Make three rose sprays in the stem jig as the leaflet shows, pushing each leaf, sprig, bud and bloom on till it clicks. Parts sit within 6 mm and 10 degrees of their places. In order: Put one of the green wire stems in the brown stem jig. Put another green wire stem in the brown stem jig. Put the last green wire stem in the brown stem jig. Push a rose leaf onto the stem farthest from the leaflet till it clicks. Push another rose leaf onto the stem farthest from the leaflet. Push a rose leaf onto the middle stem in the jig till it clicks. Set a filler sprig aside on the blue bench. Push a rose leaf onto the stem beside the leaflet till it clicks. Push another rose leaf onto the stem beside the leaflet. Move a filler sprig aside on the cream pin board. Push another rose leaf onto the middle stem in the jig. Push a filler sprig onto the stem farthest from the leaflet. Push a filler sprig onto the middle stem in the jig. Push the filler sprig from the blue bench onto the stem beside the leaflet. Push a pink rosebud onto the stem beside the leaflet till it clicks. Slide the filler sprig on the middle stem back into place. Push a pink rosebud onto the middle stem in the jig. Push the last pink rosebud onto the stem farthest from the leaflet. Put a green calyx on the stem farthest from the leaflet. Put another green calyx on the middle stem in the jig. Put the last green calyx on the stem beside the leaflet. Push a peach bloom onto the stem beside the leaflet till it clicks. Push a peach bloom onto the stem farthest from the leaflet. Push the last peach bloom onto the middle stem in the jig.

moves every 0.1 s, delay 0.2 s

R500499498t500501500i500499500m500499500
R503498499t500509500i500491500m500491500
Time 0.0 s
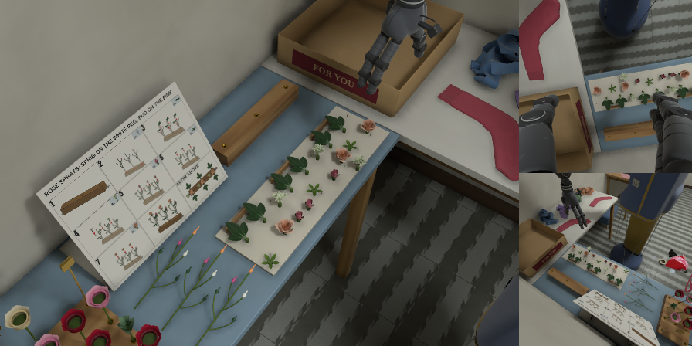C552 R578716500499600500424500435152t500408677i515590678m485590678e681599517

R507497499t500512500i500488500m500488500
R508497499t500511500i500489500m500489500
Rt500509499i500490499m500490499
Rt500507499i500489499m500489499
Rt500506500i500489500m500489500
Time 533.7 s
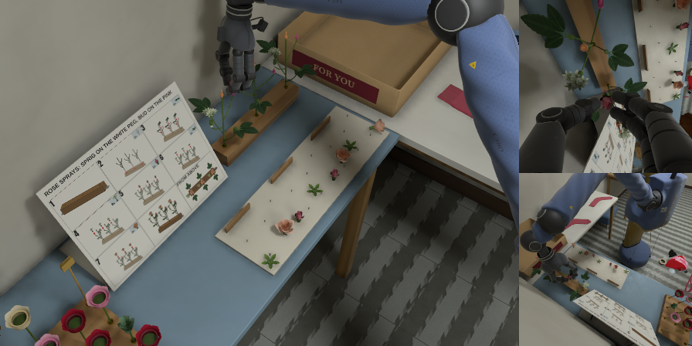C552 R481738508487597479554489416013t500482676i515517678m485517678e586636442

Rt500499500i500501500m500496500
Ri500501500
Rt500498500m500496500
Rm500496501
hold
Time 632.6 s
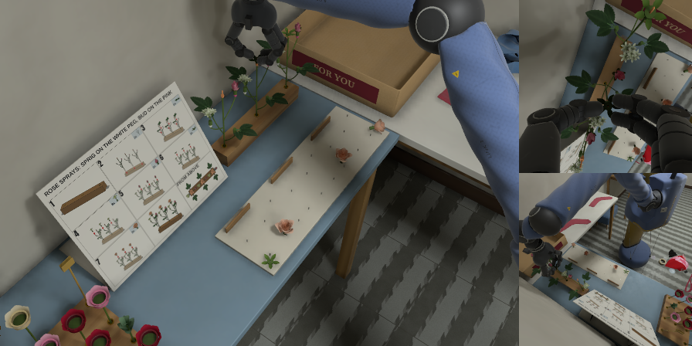C552 R496735526501600498596498473012t500485660i515519660m485520660e579639440

hold
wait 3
Rt500504497
Rt500498498i500501500m500501500
Rt500489499i500508500m500508500
Rt500482500i500513500m500513500
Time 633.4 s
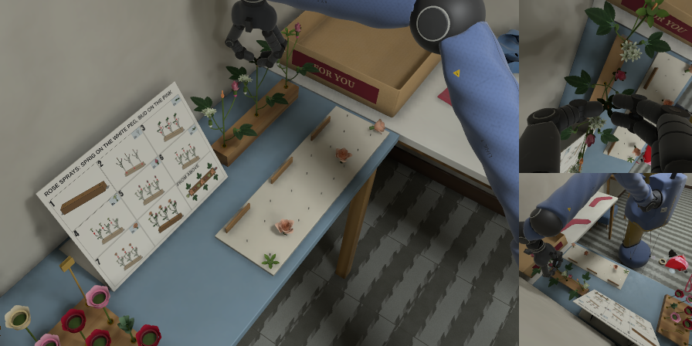C552 R496735526501600498596498473012t500485660i515519660m485519660e579639440

Rt500483501i500512500
hold
Rt500496500
Rt500499499
hold
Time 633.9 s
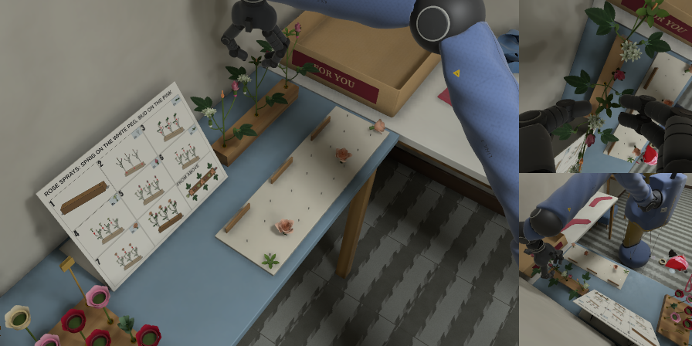C552 R496735526501600498596498473044t500466660i515532660m485532660e579639440

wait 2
R501494499
R501489499
R502480497
R502475492
R503477479
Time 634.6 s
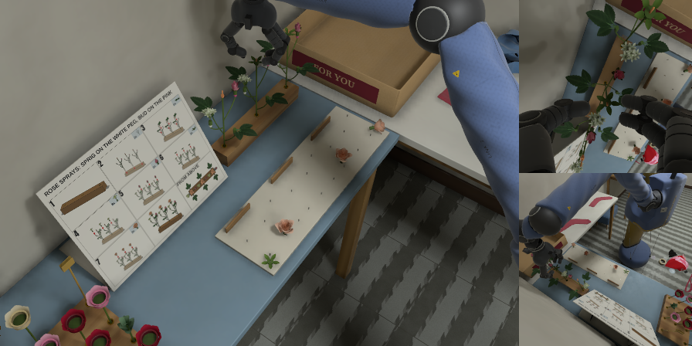C552 R496731526501600498596498473044t500466659i515533660m485532660e579638438

R504484466
R505493455
R504500449e523486499
R505507446
R505511447
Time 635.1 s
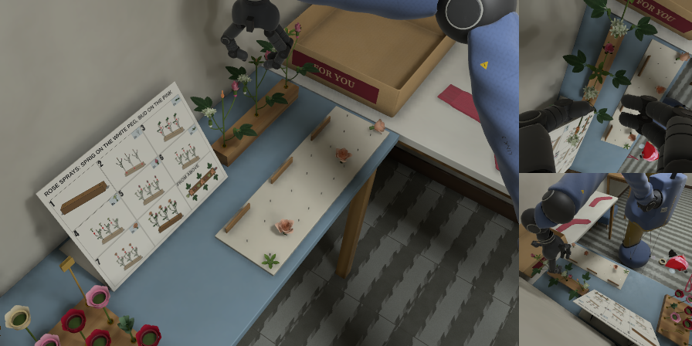C552 R498726505501600499596499473044t500466659i515533660m485532660e590627433

R505514449
R504514451
R504517452e516509517
R504519452e515516524
R505522453e512517522
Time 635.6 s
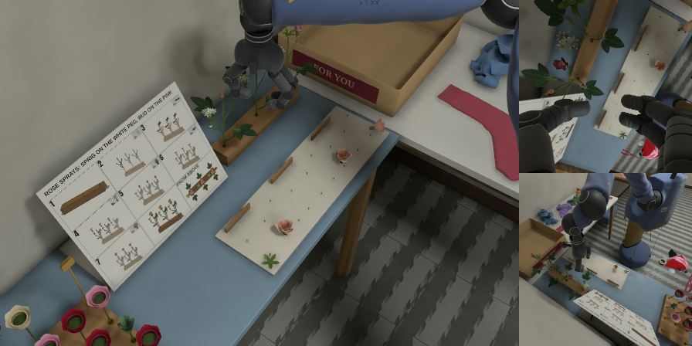C552 R500733481501600500596499473044t500466659i515533660m485532660e604623437

R505524452
R505525452
R505525453
R505526454
R505527455
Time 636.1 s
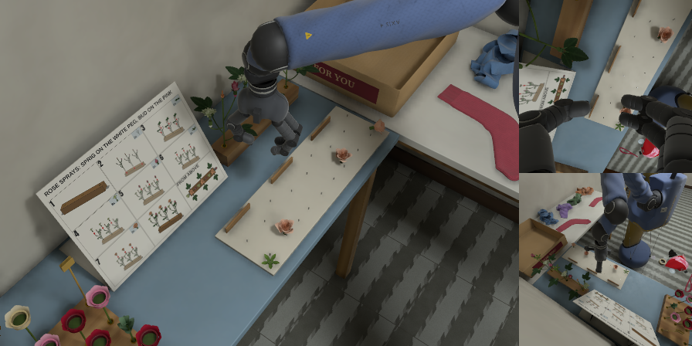C552 R502748454501600499596499473044t500466659i515533660m485532660e610629445

R504528455
R504528456
R504529455499500500500
R505529454
R505529454
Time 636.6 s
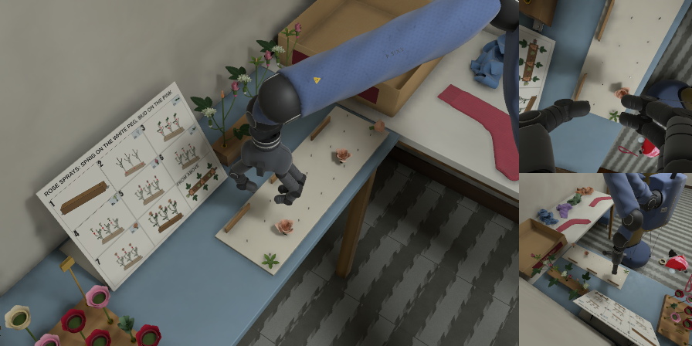C552 R504762433501600499596499473045t500466659i515533660m485532660e607636451

R505527457
R504522466
R503513478e488509503
R502505489
hold
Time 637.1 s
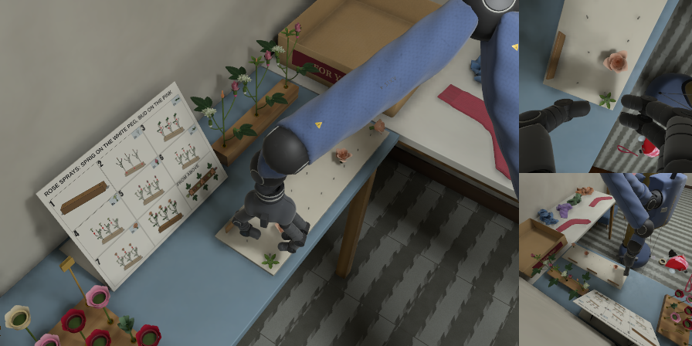C552 R506776415501600499596499473044t500466659i515533660m485532660e599642453

hold
hold
R501499499
hold
hold
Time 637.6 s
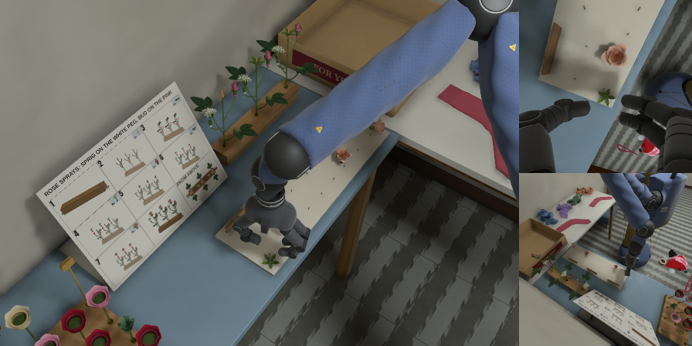C552 R506776414501600498596499473044t500466659i515533660m485532660e599643453

hold
R501503499
R501509497
R502517495
R502521495500499500500
R502521496
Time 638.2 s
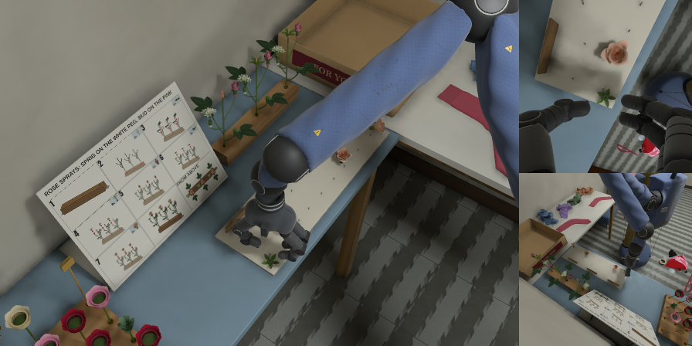C552 R507782412501600498596498473044t500466659i515533660m485532660e597645454

R501518497
R501514498
R501512499
R501509499
R501505499
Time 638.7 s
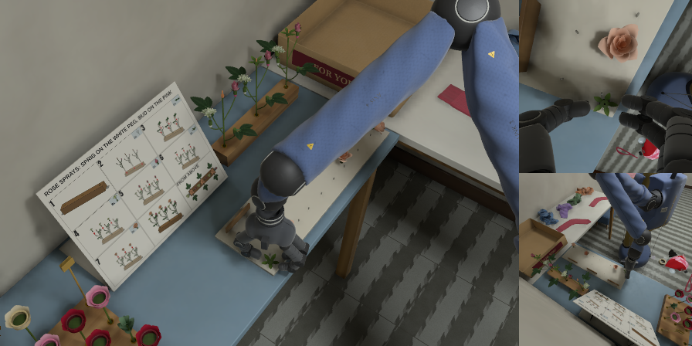C552 R507790411501600498596498473044t500466659i515533660m485532660e592651456

R501501500
hold
hold
R502497500t500506500i500495500m500495500
R502494499
Rt500506500i500495500m500495500
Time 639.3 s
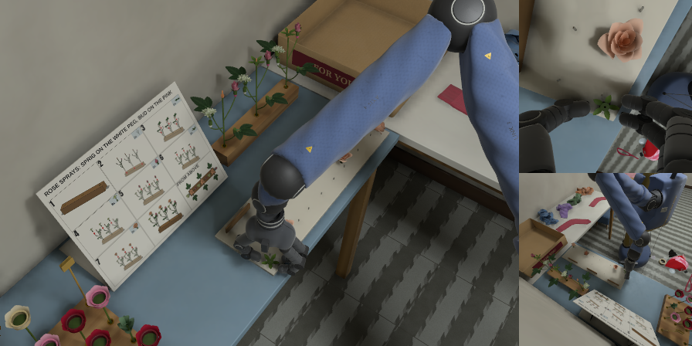C552 R507791411501600498596499473043t500467659i515532660m485532660e592652457

R501496499t500504500i500495500m500495500
Ri500495500m500495500
Rt500502500i500495500m500495500
Rt500502500i500495500m500495500
R501498500t500503500i500495500m500495500
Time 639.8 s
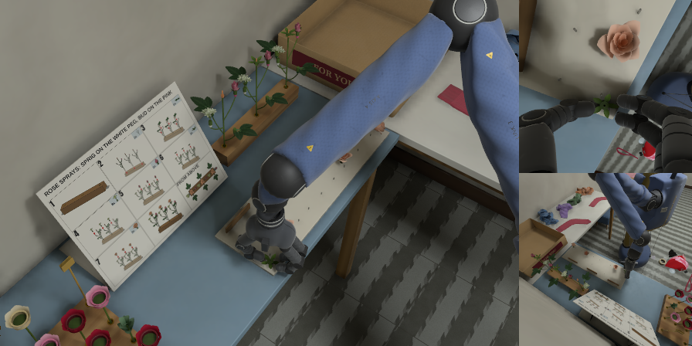C552 R507790411501600498596498473029t500473659i515525660m485524660e592651457

Rt500504500i500495500m500495500
Rt500504500i500495500m500495500
Rt500504500i500495500m500495500
Rt500504500i500495500m500495500
Rt500500499i500499500m500499500
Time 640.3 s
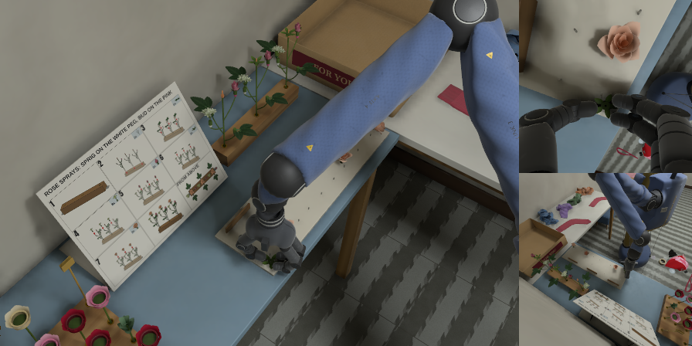C552 R507790411501600498596498473017t500478659i515517660m485517660e592651457

Rt500502498i500498499m500498499
hold
Rt500503499i500498499m500498499
hold
hold
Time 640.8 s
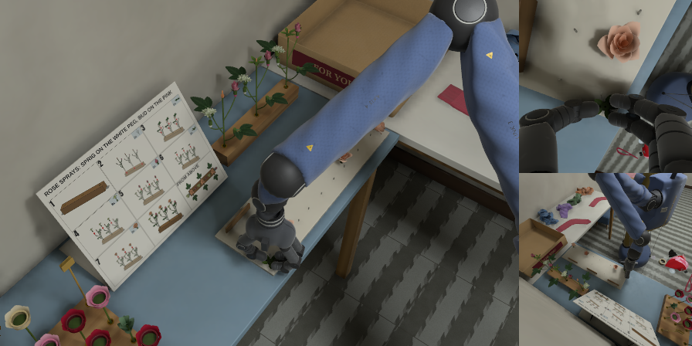C552 R507790411501600498596498473014t500479658i515515660m485515660e592651457

hold
hold
R501497499
R501495499
R501491499
R501488500
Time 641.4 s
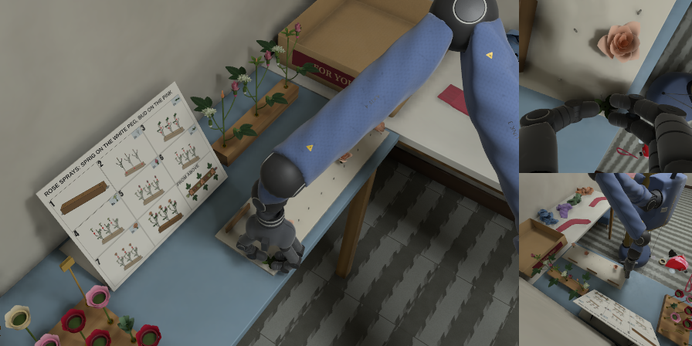C552 R507790411501600498596498473013t500479658i515515660m485515660e592651456

R501484500
R500483500
R500484499
R501488499
hold
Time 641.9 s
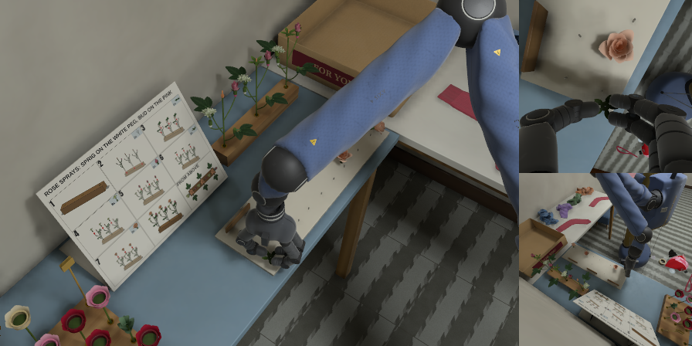C552 R506783411501600498596498473013t500479658i515515660m485515660e595647455

hold
R501499500
hold
hold
hold
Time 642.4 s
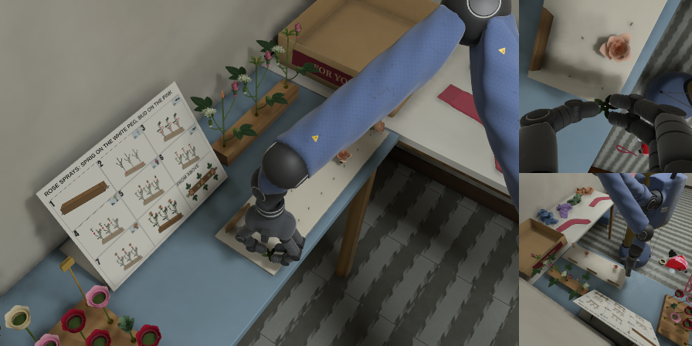C552 R506782412501600498596498473013t500479658i515515660m485515660e596646455

R499493505e501497498
R497486512
R493476521
R490469529
R488464534
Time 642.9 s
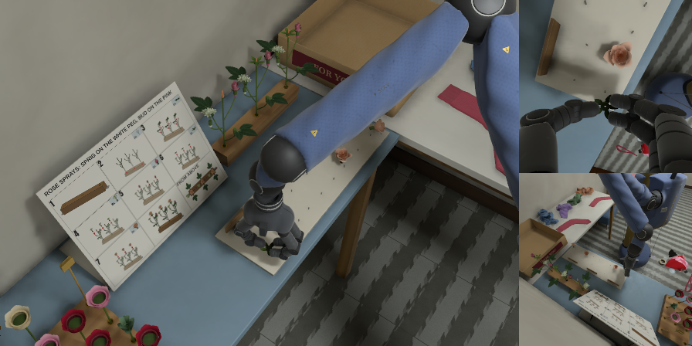C552 R505777417501600498596498474013t500479658i515515660m485515660e598643453

R488463535
R488463534
R488464534
R488465535
R487465536
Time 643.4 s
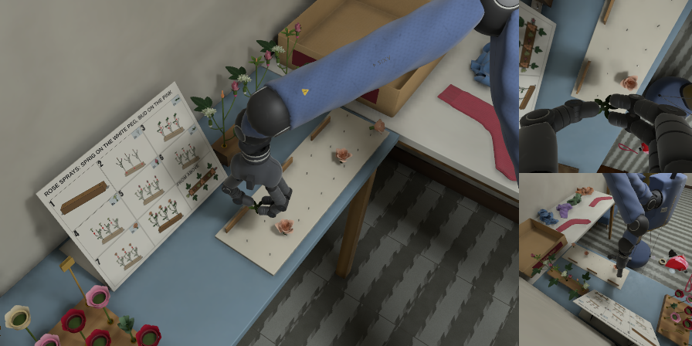C552 R497758435501600498596498474013t500479659i515515660m485515660e602635448

R487466537
R487467537
R487468538
R486469539
R486472540
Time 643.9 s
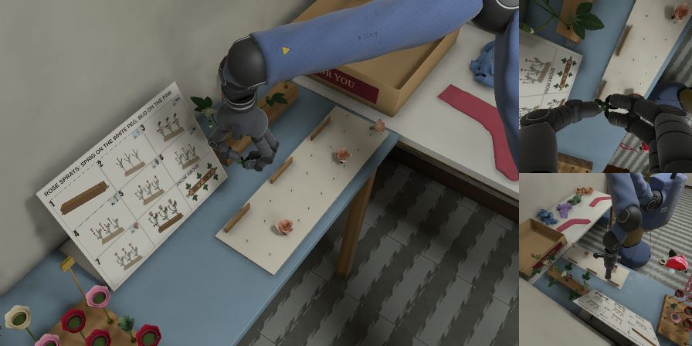C552 R489742455502600498596498473013t500479659i515515660m485515660e598629441

R486475542
R485478544501501501500
R484482545
R485487546
R485493543
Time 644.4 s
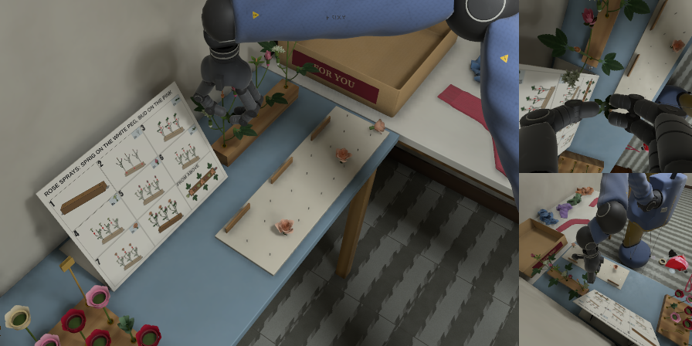C552 R480730477501600497596498473013t500479659i515515660m485515660e585628432

R489497534
R493499523
R498499510
R501498502
R502498499
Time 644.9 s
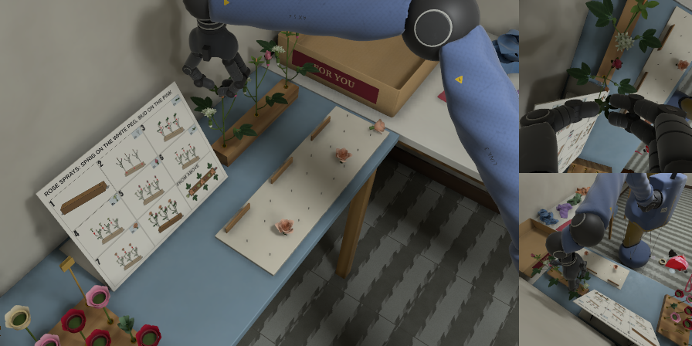C552 R474729493501600498596498473013t500479659i515515660m485515660e573634429

hold
hold
hold
R504499502
R506500506
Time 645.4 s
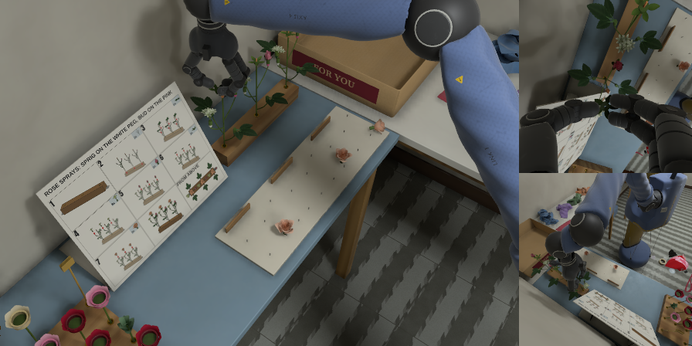C552 R474729493501600498596498473013t500479659i515515660m485515660e573634429

R507501509
R507502509
R505502505
R503502501
R502503499
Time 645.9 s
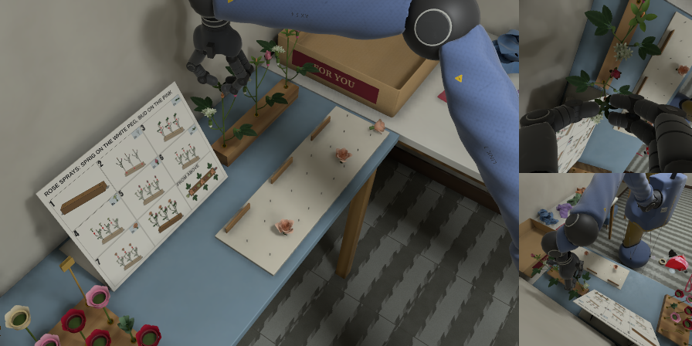C552 R476730497501600498596498473013t500479659i515515660m485515660e574635431

R501505498
R501506499
R501506499
R502505499
R502504499
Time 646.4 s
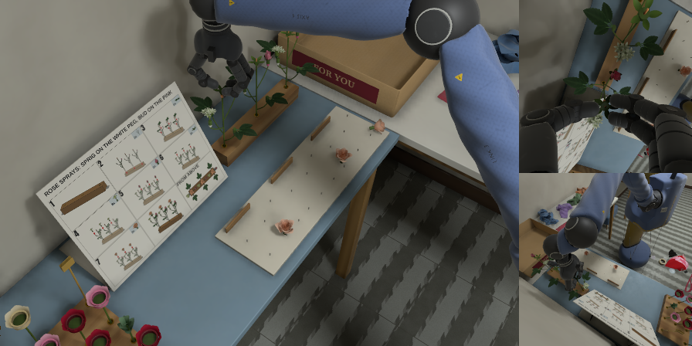C552 R476734497501600498596498473013t500479659i515515660m485515660e574636433

hold
hold
hold
hold
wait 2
Rt500498500i500503500m500504500
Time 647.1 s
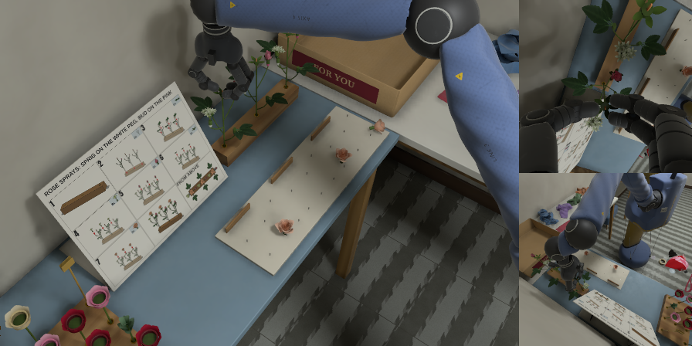C552 R476735497501600498596498473013t500479659i515515660m485515660e575636434

Rt500491500i500512500m500512500
Rt500487500i500516500m500517500
Rt500489500i500514500
hold
hold
hold
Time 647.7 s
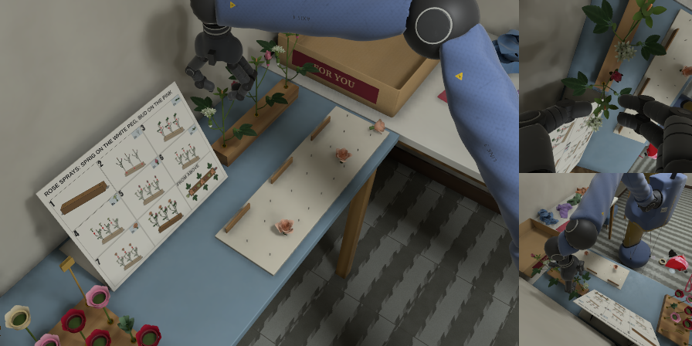C552 R476735497501600498596498473042t500467658i515531660m485531660e575636434

hold
R501495499
R501490499
R501482499
R502476499
R501477499
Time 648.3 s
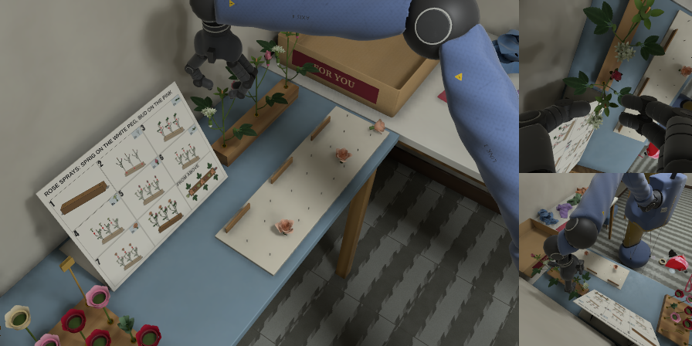C552 R476732497501600498596498473044t500466658i515532660m485532660e574635432

R501483499
R501491499
hold
hold
hold
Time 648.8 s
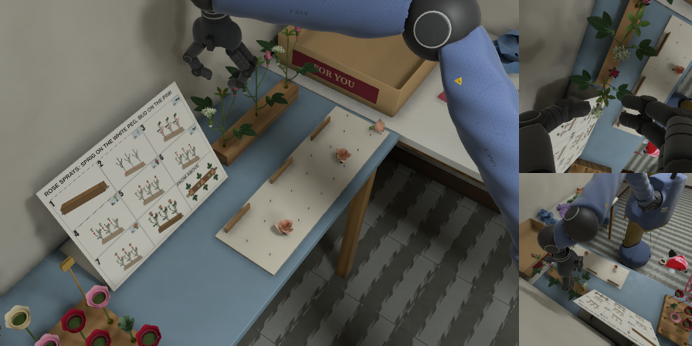C552 R476725497501600498596498473044t500466658i515532660m485532660e573633428

R502498499t500499501i500501501m500501501
Rt500492508i500508507m500508507
Rt500476517i500527517m500527517
Rt500460519i500540518m500540518
Rt500454511i500544511m500544511
Rt500469503
Rt500481497
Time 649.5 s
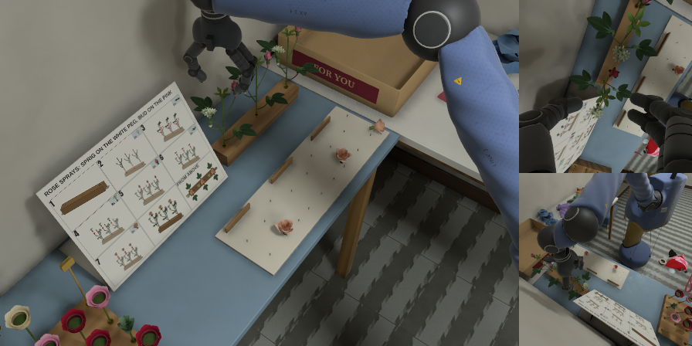C552 R476725497501600498596498473108t500435678i515565679m485565679e573633428

Ri500508498m500508498
Rm500505499
R502498499t500504499i500497499m500497499
R504498496500501500500t500512500i500489500m500489500
R507497491499502500500t500512500i500488500m500489500
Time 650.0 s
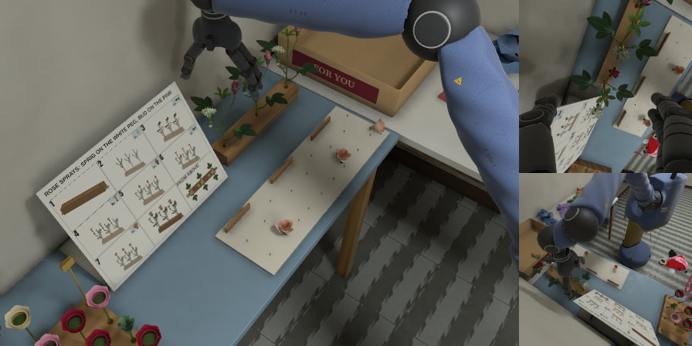C552 R476725497501600498596498473152t500409677i515588678m485589678e573633428

R512496485498504501500t500511500i500489500m500490500
R515497481497506501500t500507500i500489500m500490500
R516498479497506501500t500506500i500489500m500489500
R515501479497505501500t500506500i500489500m500490500
R515504478497506501500t500506500i500489500m500489500
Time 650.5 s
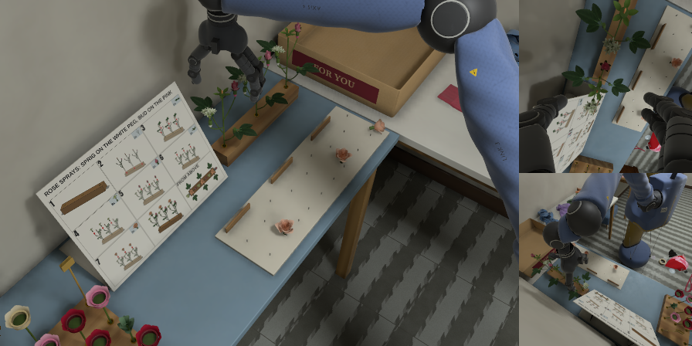C552 R481725491500600495594499466124t500425677i515571679m485572679e583629432

R515505478497506501500t500507500i500489500m500489500
R515506479497506501500t500508500i500489500m500489500
R515507480497506501500t500508500i500489500m500489500
R515509480497507501500t500509500i500489500m500489500
R515510480496507501500t500509500i500488500m500489500e521516524
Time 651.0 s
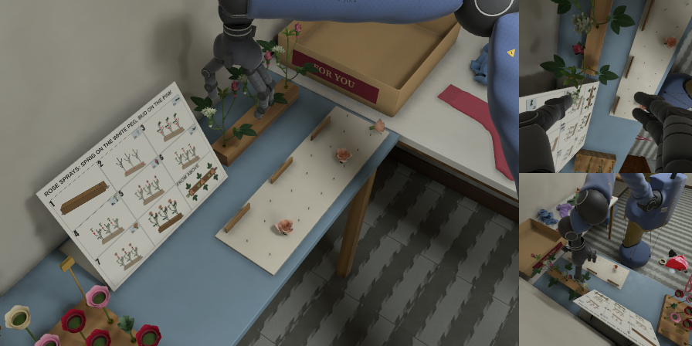C552 R488728480497600491590499456098t500435677i515555678m485556678e599630442

R514511481496507501500t500509500i500490500m500489500e521519525
R513512481496507501500t500509500i500495500m500495500
R513513481497507501500t500509500i500496500m500495500
R514513481497507502500t500511500
R514513482497506502500t500501499i500497499m500497499
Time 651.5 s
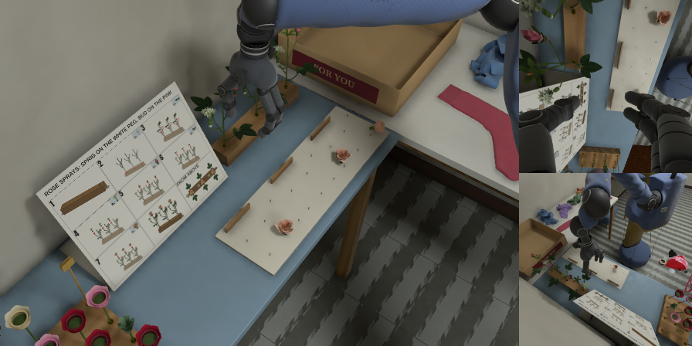C552 R495734470493599486583498445071t500448677i515541678m485542679e613638454

R513513483498505501500t500501499i500497499m500496499
R512513483498505501500t500501500i500499500m500499500
R512514483498506502500t500506500i500499500m500498500
R513515483497506502500t500505500i500499500
R514515483497507502500t500501500i500501500m500501500
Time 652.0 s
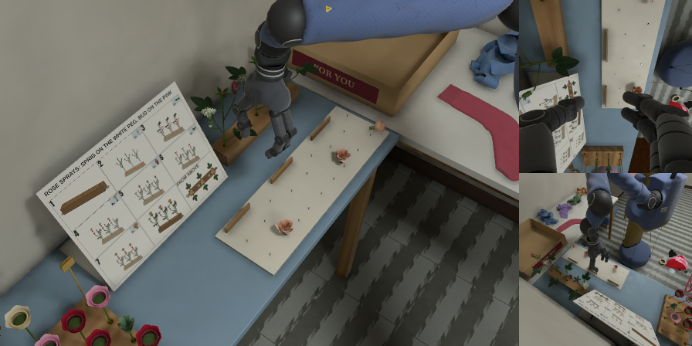C552 R501742461488598483577498436062t500455677i515538678m485539678e625647463

R512515483497506502500t500501500
R512515483498506502500t500501500
R512516483498507502500
R512516483498507502500
R513516484498506502500
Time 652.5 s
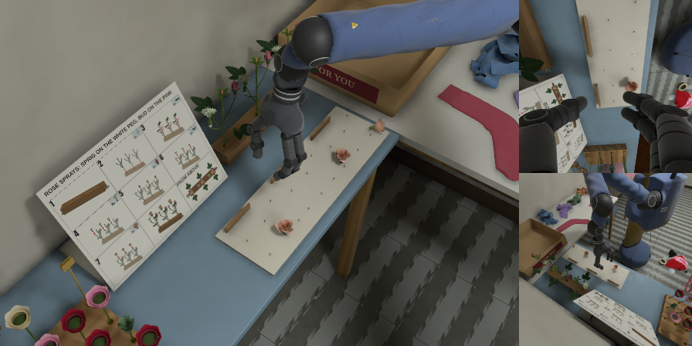C552 R507751453482597481569498428058t500458677i515539678m485539678e635657470

R513516484498506502500
R512515484498506503500
R511515484498506503500
R511515484498506502500
R512516484498506502500
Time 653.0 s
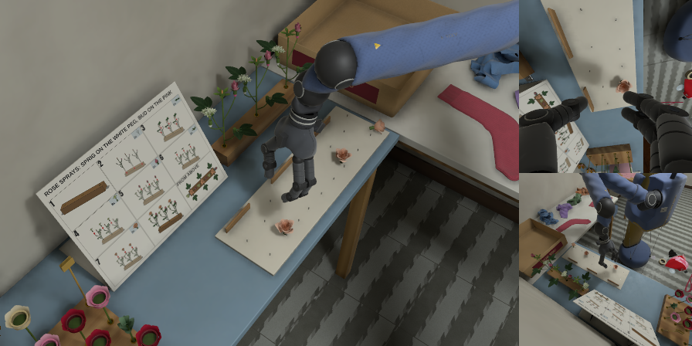C552 R513760445476595480560498420058t500459677i515539678m485539678e645665475

R512516484498506503500
R511514485498506503500
R509510488499505502500
R506507492499503501500
R503503495
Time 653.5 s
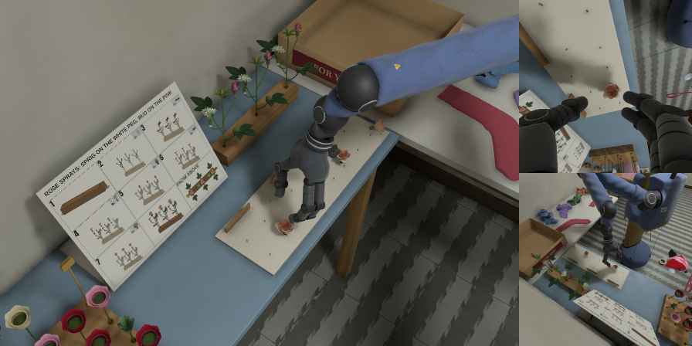C552 R519769437469593480551498414058t500459677i515539678m485539678e652670477

hold
hold
hold
hold
hold
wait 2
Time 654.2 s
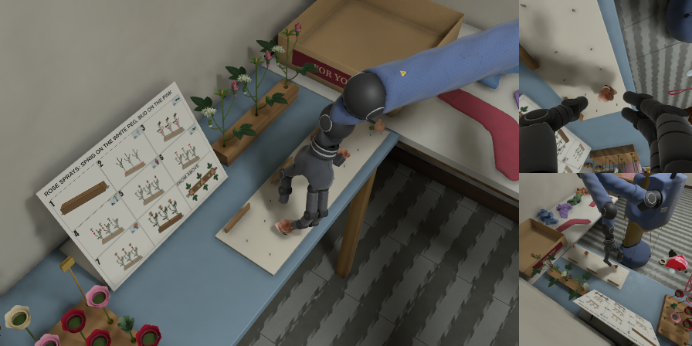C552 R520771435469593480549498413058t500459677i515539678m485539678e653671477

R500499500
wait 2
R500499498
R498501497500501500500
R497505495
R495511493500502500500
R494516492
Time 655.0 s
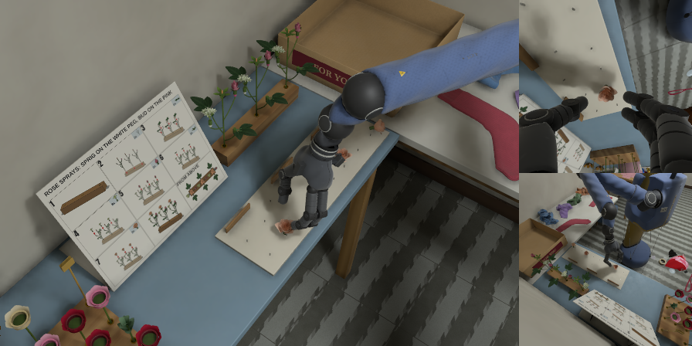C552 R519771435469593480549497413058t500459677i515539678m485539678e651672478

R496519494
R498519496
R500513498501501501500
R501506499
R501501499500500500500
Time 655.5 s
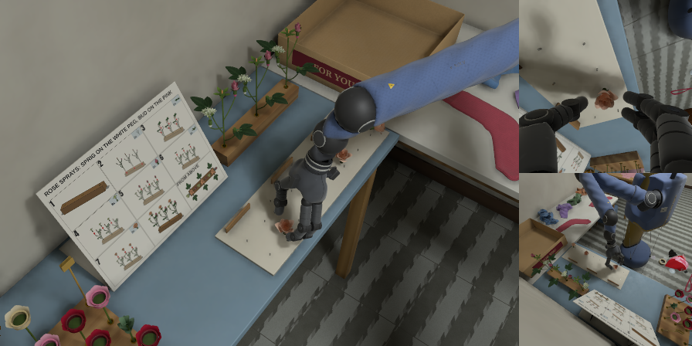C552 R517781433468593480547497412058t500459677i515539678m485539678e647675479

R501499499
hold
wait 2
R500499500t500508500i500492500m500492500
Rt500512500i500488500m500488500
Rt500512500i500488500m500488500
